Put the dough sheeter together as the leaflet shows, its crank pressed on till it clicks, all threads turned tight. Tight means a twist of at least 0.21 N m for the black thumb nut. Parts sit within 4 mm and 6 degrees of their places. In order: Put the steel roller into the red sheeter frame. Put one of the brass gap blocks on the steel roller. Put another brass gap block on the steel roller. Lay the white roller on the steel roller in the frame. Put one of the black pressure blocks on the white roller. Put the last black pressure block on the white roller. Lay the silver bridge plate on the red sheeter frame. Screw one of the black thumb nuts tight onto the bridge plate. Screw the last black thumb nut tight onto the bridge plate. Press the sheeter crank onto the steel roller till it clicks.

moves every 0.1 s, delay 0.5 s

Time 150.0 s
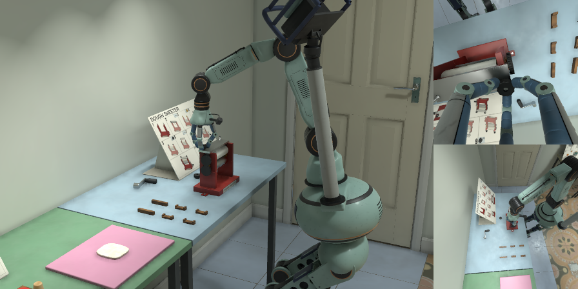C517 R484657756500600500401500488025t500480646i518510645m484512646e564560751

R500499500500556500500
R500499500500558500500
R500499500501557500500
R500499500501558500500t500514493i482493491m517485489
R500499500500553500500t500515493i480494490
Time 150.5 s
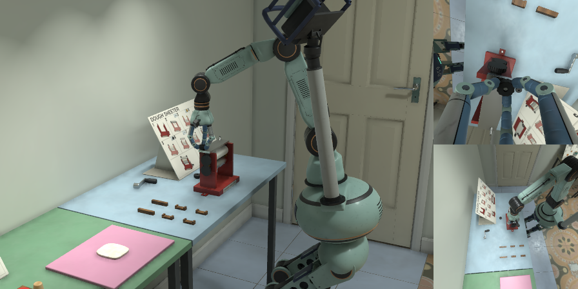C517 R484657756500600500451500587025t500480646i518510645m484512646e564561751

R500499500500533500500t500517492i477494488m518481487
Rt500519490i473494486m518478485
Rt500520490i471495485m518476484
hold
R500499501500503500500i471496485
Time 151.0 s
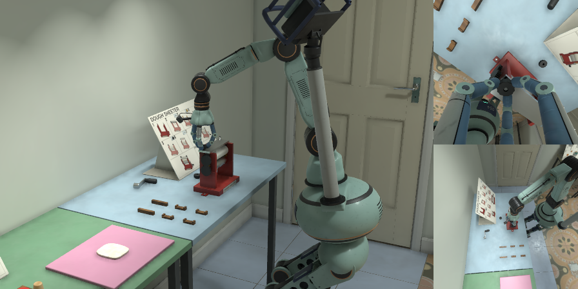C517 R484657756500600500545500590025t500480646i519508645m486514646e564561751

R500499501500516500500i470496485m517475485
R500499501500527500500
R500499501500520500500i470498484m517474484
Ri471499485m517472483
Rt501520489i472502486m517471483
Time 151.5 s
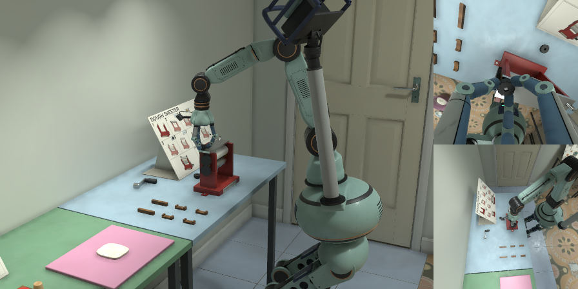C517 R484657756500600500560500580025t500480646i520507645m487515646e564561751

hold
R501499499501504500500i472503487m516470483
R501499499501520500500
R501499499500534500500t501520490i471504487m515469483
R501499498500526500500t501520490i471505487m515467483
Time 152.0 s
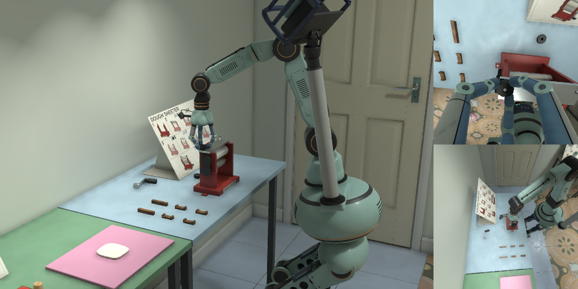C517 R484657757500600499579501561024t500480646i518505645m486516646e564561751

R501499498500512500500t501520490i471506487m514466482
Rt501521489i476498488
R500500498
Rt501517492i487494492m511474487
Rt500507498i502496500m504494498
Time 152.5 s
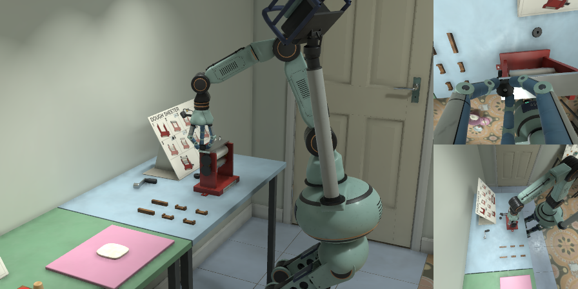C517 R484657757500600500594500535024t500479646i516509645m488517646e564560751

Rt500500499i513495505m498502501
Rt500498500i514496504m495502501
Rt500496499i514497503m493502500
Rt500491500i516500502m486503500
Rt500493500i515502501m485500500
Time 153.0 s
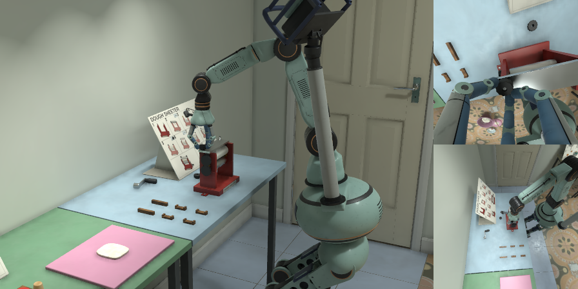C517 R484657757499600500595501530024t500478646i502519641m490516645e565560751

Rt500496501i510499501m490498501
Ri504498501m496497501
R500498500
R500496500i499499500
R499491501m500499500
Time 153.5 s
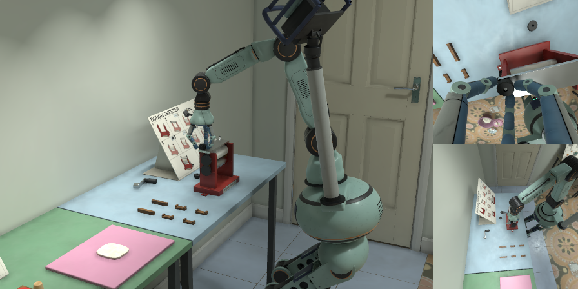C517 R484657756499600500596501530040t500471646i521517646m480519646e564560751

R497486502500499501500
R492481506500496503500
R488479512501491504500
R485483518502483505500
R484490523503475506500
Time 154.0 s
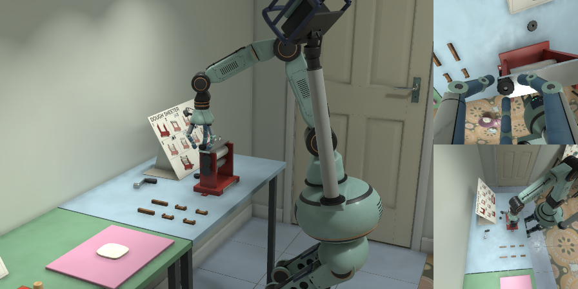C517 R484655756499600500595500530047t500469647i527516647m473516647e565560750

R486502527504466505500
R488511530505458503500
R490519528506455501500
R493525527507453500500
R495527526507453500500
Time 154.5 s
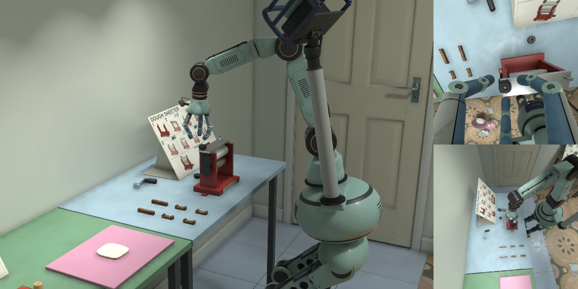C517 R478646763492600501588506548046t500469647i527515646m473516647e566560752

R496529526506453499500
R497533526506454498500
R499536525505457497500
R503540522503464496500
R507542518501472495500
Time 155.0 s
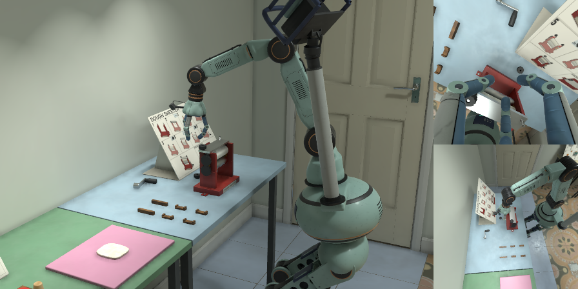C517 R472655778488599503525500597046t500469647i527515646m473516647e558564756

R509539512500480494500
R510534507499488494500
R509524503499495496500
R506515502499498497500
R503507501
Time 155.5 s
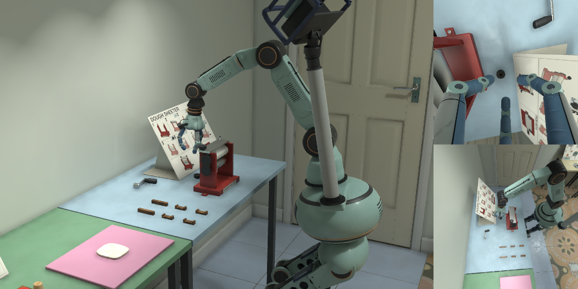C517 R473677792492600502446494584046t500469647i527515646m473516647e548571763

R501502500
hold
hold
hold
R500505500
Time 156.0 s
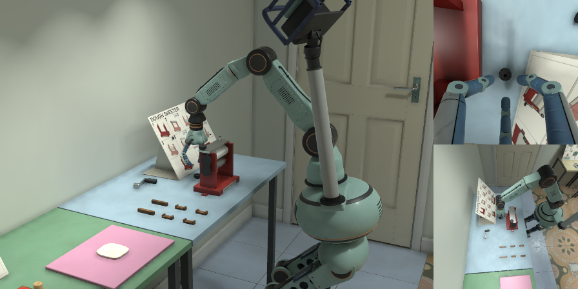C517 R477689795500600500436500577046t500469647i527515646m473516647e542576766

R500510500
R499518499500501500500
R499523499
R500522500500501500500
R500517500
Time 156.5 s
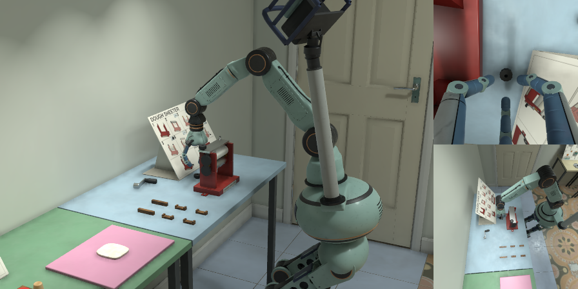C517 R477690795500600500436500577046t500469647i527515646m473516647e542576766

R500510500
R500505500
R500502500
hold
hold
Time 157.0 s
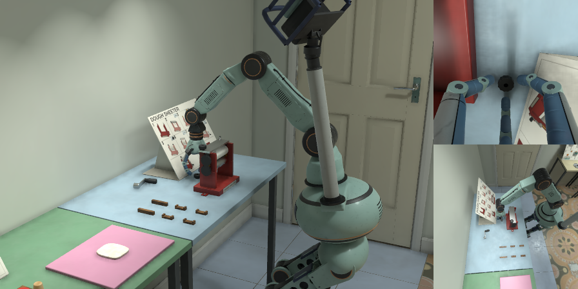C517 R477700794500600500438500578046t500469647i527515646m473516647e537581768

hold
Rt500505500i496498500m504497500
hold
Rt500505500i496498500m504497500
Rt500505500i496498500m505498500
Rt500505500i496498500m505498500
Rt500505500i496498500m505498500
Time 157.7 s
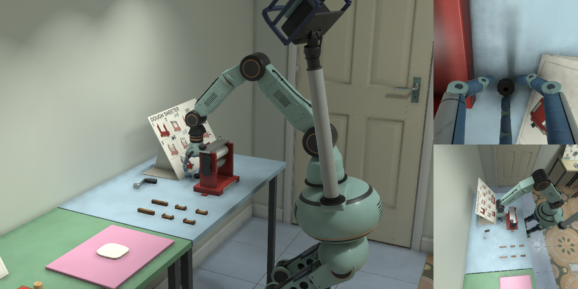C517 R477701794500600500438500578045t500470647i526515646m474515647e537581768

Rt500505500i496498500m505497500
Rt500505500i496498500m505497500
Rt500505498i494497498m506496497
Rt500513494i484491492m516490491
Rt500520489i476485484m525485483
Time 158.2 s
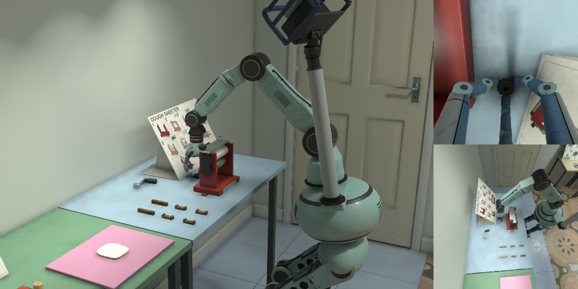C517 R477701794500600500438500578030t500478647i520512646m480512647e537581768

Rt500521488i474485483m526485482
R500498500i475485484m525485483
R500495500t500520489
R499489501
R499483503501499501500
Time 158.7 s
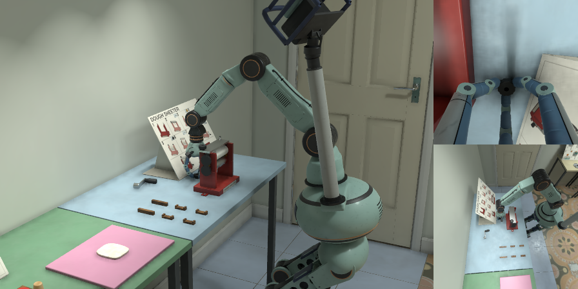C517 R477701794500600500438500578025t500481647i518511646m483510646e537581768

R499474507502495502500
R500464512502490503500
R501457517503482504500
R503455520505472504500
R506457519505464503500
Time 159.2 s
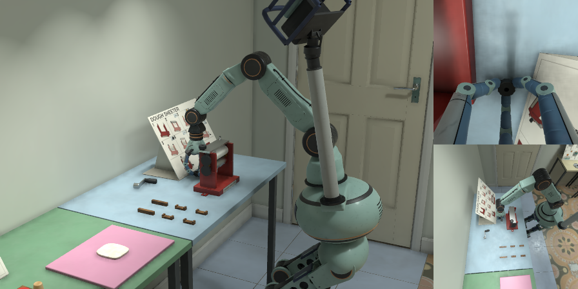C517 R476695795499600501436499577024t500481646i518511646m483510646e539579768

R509462517506458501500
R512469514506453498500
R513474510506449496500
R513478506505449496500
R513480502505449495500
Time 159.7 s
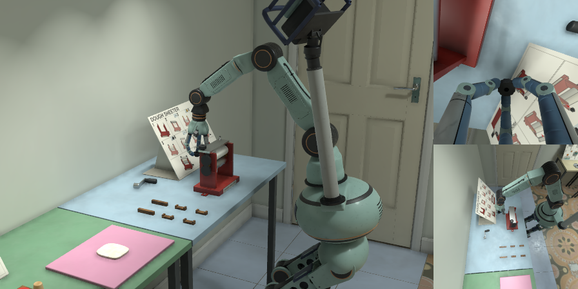C517 R478672805490599506408489538024t500481646i518511646m483510646e551570765

R513481499504449495500
R512482497504449495500
R511483494504449496500
R511483491503449496500
R512483488502448495500
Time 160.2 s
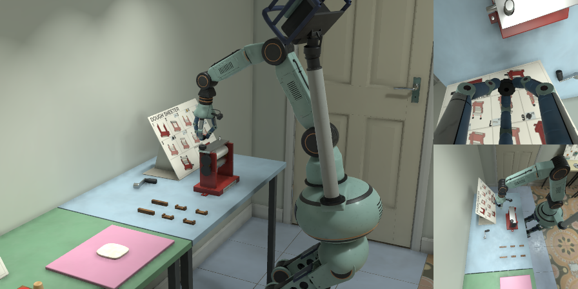C517 R485659808491599507416496446024t500481646i518511646m483510646e559564763

R511485486502449495500
R512488482501450496500
R515491478500451496500
R515496478499457496500
R514502479499466496500
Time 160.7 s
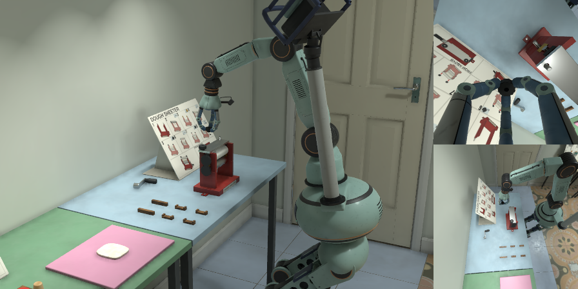C517 R492650804493600506497505400024t500481646i518511646m483510646e567561758

R512507482498475496500
R508509487498485497500
R505508493499493498500
R502506497
hold
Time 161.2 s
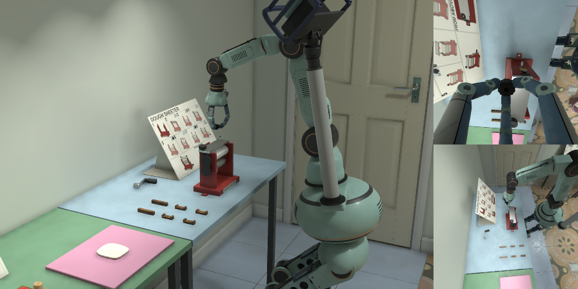C517 R499647793497600502566504425024t500481646i518511646m483510646e574558753

R500501500
hold
hold
hold
hold
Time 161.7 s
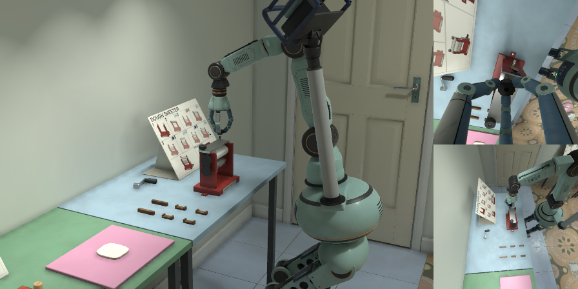C517 R502651790500600500576500435024t500481646i518511646m483510646e574557753

R500501501
R499502501
R499503501
R499504501
R500506501
R500506500
R500504500
R500504500
hold
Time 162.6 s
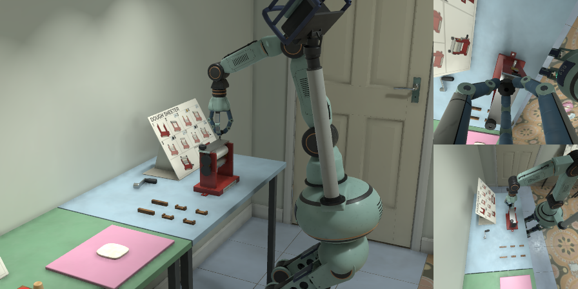C517 R501652790500600500576500435024t500481646i518511646m483510646e574558753

hold
hold
R500502500
R500503500
R500503500
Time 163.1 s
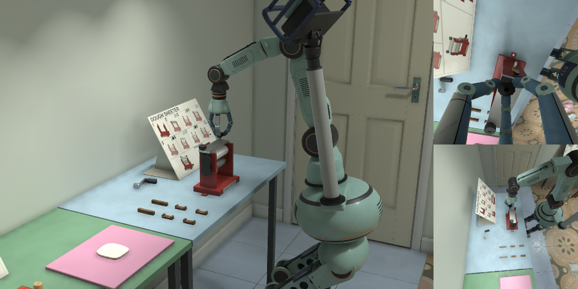C517 R501654790500600500576500435024t500481646i518511646m483510646e573558754

R500503500500504500500
R500502501500523500500
R500501501500544500500
R500501501500553500500t500519490i474486483m525485484
R500501501500556500500
R501501501500555500500
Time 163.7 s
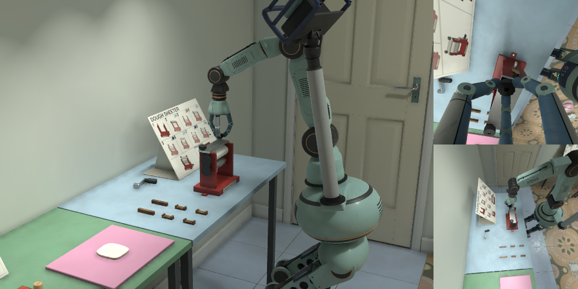C517 R501655790500600500575500434024t500481646i518511646m483511646e572558754

R501501501500555499500
R501501501500555499500
R501501501500555500500
R501501500500556500500
R501501500500555499500
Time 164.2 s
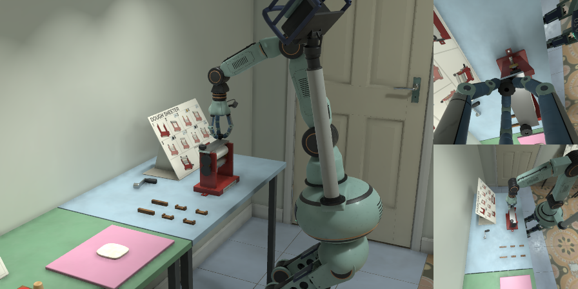C517 R501656790499600500489500401024t500481646i518511646m483511646e573558754

R500501500500556499500
R500501500501555500500
R501501500501555500500
R500501500500556500500
R500501500500554500500
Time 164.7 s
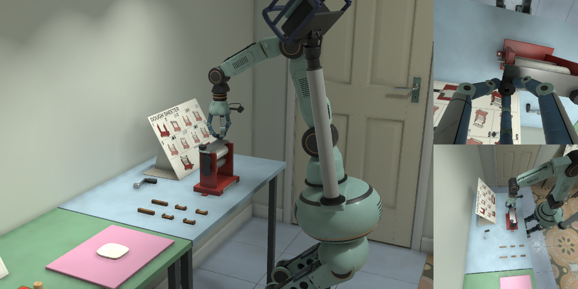C517 R502656790500600500409500459024t500481646i518511646m483511646e573558754

R500501500500555500500
R500501500500555500500
R500501500500555500500
R500501500500555499500
R499501500500555499500
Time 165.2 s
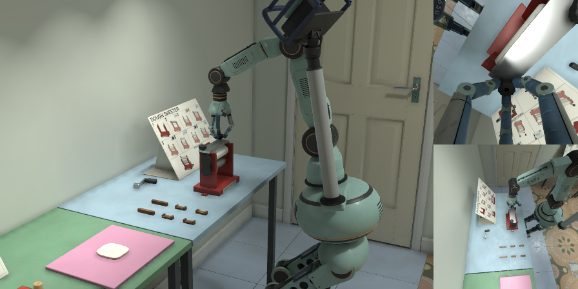C517 R502656790500600500419500558024t500481646i519511646m483511646e573558754

R499501500501556500500
R499501500501555500500
R499501500500555500500
R499501501500555500500
R499501501501555499500
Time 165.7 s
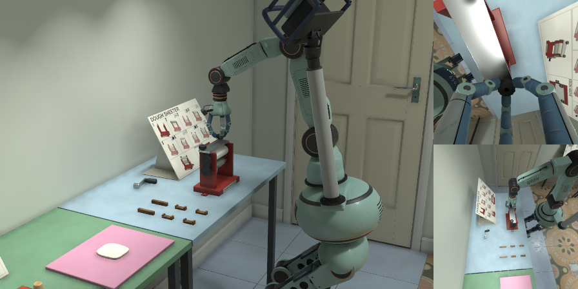C517 R502656790500600499510501599024t500481646i518511646m483511646e573558754

R499501501501554499500
R499501501500555500500
R500501501500552500500
R500501501500533500500
hold
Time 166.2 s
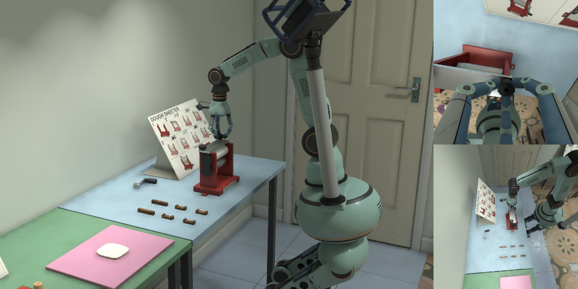C517 R501656790500600500586500551024t500481646i518511645m483510646e572558754

R500501500501502500500
hold
hold
R500500501499496500500t500515493i480490489m519488489
R501499501499490500500t500505498i493496497m507496497
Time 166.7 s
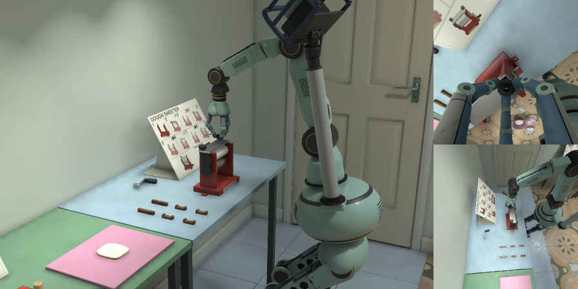C517 R501656790500600499596500473024t500481646i518511645m483510646e572558754

R501499501500471500500t500499500i501500500m500501500
R501500500500452500500t500497500i503501500m499502500
R501500500500443500500t500496500i505502500m497503500
R500500501500441500500t500494500i506502501m496504500
R500500500500440500500t500494500i504501501m496503500
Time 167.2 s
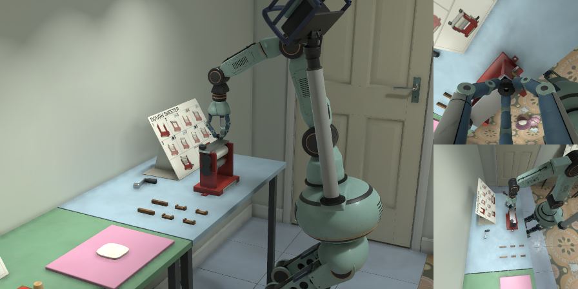C517 R501656790499600499597500476025t500481646i517511646m482510646e573558754

R500500500499441500500t500497500m498501500
R500500500499442501500
R500500500499442501500
R500500500500441500500
R500500500500442500500
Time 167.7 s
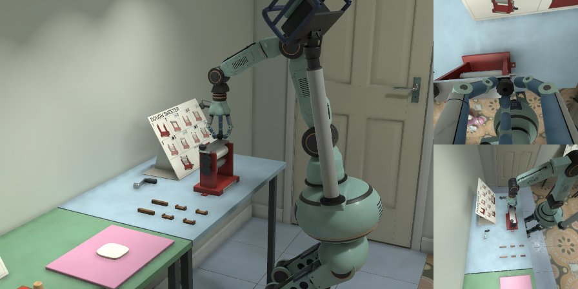C517 R502656790500600500568500573038t500473647i523514646m477514647e573558754

R500500500500440500500
R500500500499441501500
R500500500499442500500
R500500500500441500500
R499500500500441500500
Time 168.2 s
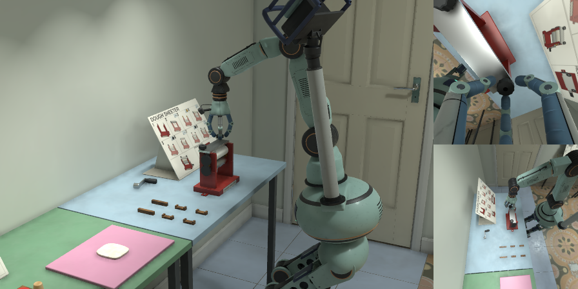C517 R502656790500600500477500597039t500472647i524514647m476514647e573558754

R500500500499440500500
R500500500499441500500
R500500500500442501500
R500500500500442501500
R500500500500442500500
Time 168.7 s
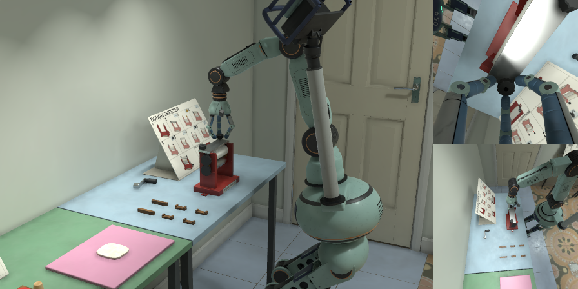C517 R502656790500600500402500521039t500472647i524514647m476514647e573558754

R500500500500441500500
R500500500500440500500
R500500500500442500500
R500500500499441500500
R500500500499440500500
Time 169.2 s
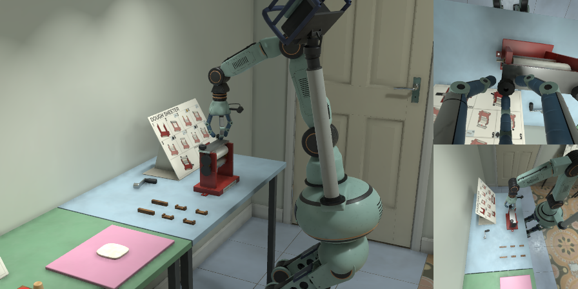C517 R502656790500600500446500416039t500472647i524514647m476514647e573558754

R500500500500445501500
R500500500500466501500
hold
R500500500
R500500500500500500500
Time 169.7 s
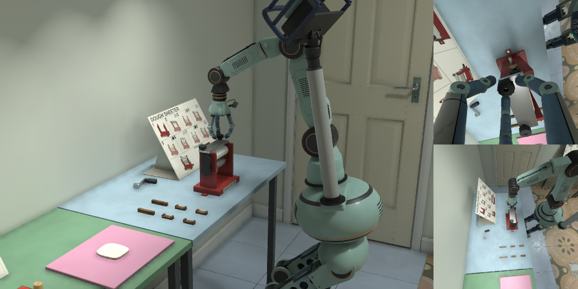C517 R502656790500600500553499415039t500472647i524514647m476514647e572558754

hold
hold
R500500500500503500500t500505500i496498500m505497500
R500500500500506500500
R500500500500509500500t500505500i496498500
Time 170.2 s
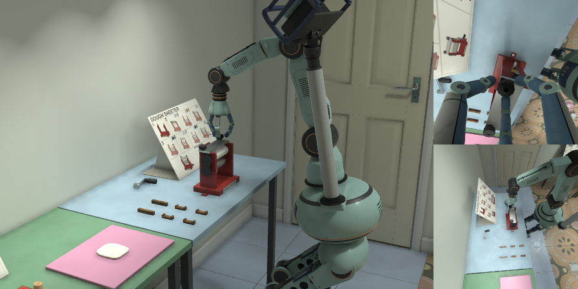C517 R502656790500600500576500435039t500472647i524514647m476514647e573558754

R500500500500512500500t500505500i496497500m505497500
R500500500500518500500t500505500i496497500m501500500
R500500500500526500500t500499500i498499500
R500500500500539499500t500507496i489495495m511493494
R500500500500550499500t500514493i481491490m519487489
R500500500501556500500t500517492i479490488m521486487
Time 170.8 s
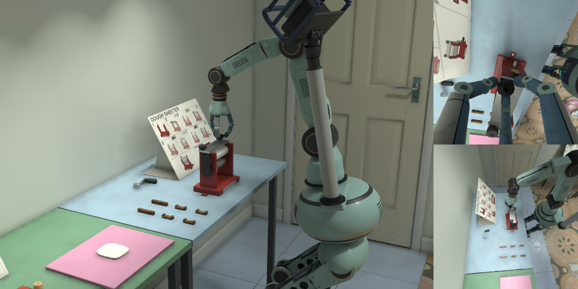C517 R502656790500600500569500427030t500477647i520512647m480512647e573558754

R500500500501556500500t500517492i477489487m522485487
R500500500500557500500t500519491i475488485m524484485
R500499500500556499500t500520490i474488484m525483484
R500499500500556499500
R499500500500556500500
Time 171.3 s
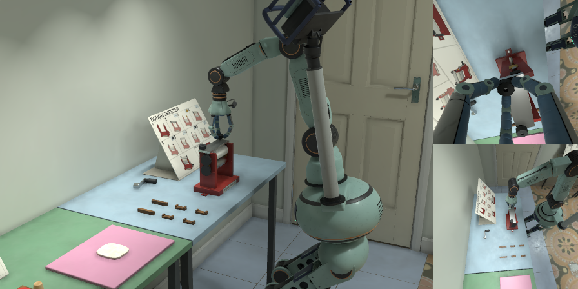C517 R502656790500600500507500400025t500480646i518509646m482511646e573558754

R500499501500556500500
R500499501500556500500
R499500501501557499500
R500499501501556499500
R500499501500556500500
